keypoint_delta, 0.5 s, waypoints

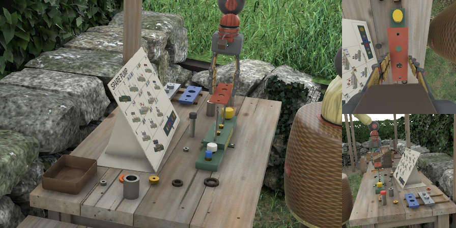R 197 605 1728, -1 100 1, 97 1 -26, 55. Base. Camera 804, 2 38 93, 100 -5 0

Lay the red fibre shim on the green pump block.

R499519499509500497491500502 B500500500
